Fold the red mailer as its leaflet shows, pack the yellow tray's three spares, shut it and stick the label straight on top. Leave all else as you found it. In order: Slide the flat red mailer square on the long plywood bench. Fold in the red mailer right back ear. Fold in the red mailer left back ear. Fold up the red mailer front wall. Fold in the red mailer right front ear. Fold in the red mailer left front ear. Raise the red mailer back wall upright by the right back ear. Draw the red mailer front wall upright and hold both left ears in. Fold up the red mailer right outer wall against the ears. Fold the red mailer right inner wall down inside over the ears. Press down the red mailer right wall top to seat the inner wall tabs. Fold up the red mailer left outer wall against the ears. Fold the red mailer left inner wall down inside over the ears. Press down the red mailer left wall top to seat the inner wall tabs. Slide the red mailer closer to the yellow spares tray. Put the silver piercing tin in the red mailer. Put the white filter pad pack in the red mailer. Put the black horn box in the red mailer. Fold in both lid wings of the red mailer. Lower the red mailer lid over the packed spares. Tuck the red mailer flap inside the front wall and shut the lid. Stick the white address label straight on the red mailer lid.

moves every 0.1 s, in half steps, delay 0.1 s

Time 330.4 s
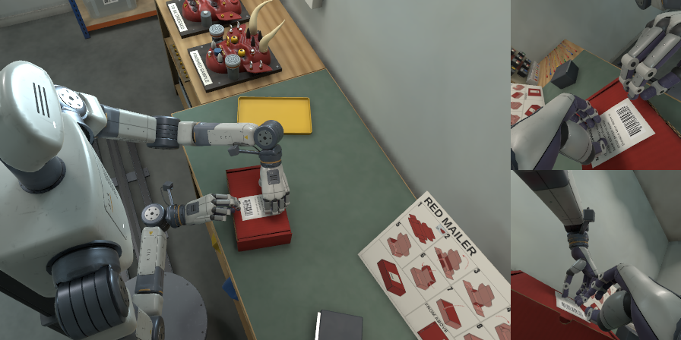C558 R483767381587549510549413501018t515530624i524563626m507563625r490541566l478539560e432764292 L509774391496600497481503598031t515475624i521429626m504429625r488429622l473427609e433743434

R492470417 L488482502i500501500
R509468413e515488415 L477480499t500499500m500501500
R522468408e523482410 L457486494t500495499
R529468402e525474405 L435490489t500494499
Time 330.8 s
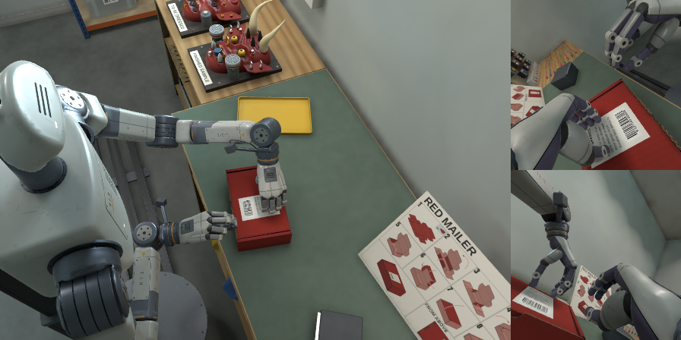C558 R484760363587549510549413501018t515530624i524563626m507563625r490541566l478539560e434762274 L504770391496600497481502598037t515481625i521429626m504428626r488429622l473427609e430745436

R533468397 L435494489
R533468397 L455504493
R526476420t500488500i500512500m500512501 L481514499
R515486458t500486500i500514500m500514501 L494522500
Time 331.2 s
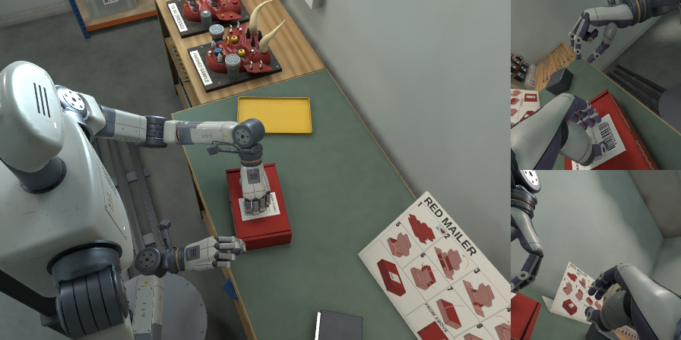C558 R490754343587549511549413501023t515528624i524566626m507566625r490541566l478539560e438754254 L495771390496600497481502598033t515477624i521429626m504429626r488429622l473427609e422748438

L497524501
R501500503 L497524501
L497520501
Lm500501500
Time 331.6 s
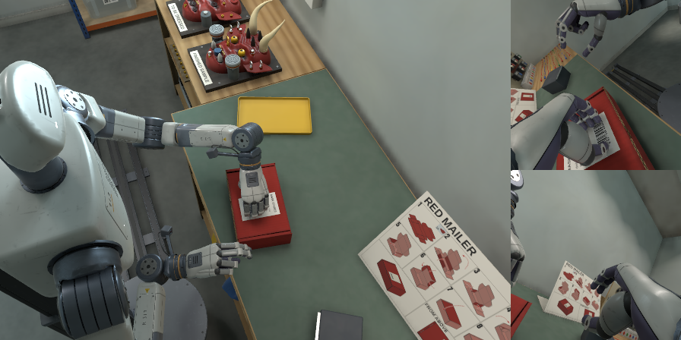C558 R491753342587549510549413501045t515517624i524577626m507577626r490541566l478539560e439753253 L494774390496600496481503598033t515477624i521430626m504429626r488429622l473427609e421748438

L501496503t501513500i500488500m500487500r500488500l500488500
R502502501 L501466509t501517500i500486500m500484500r500487500l500486500
L501444529t501514500m500484499r500489500
L497444557t500505500m500496500
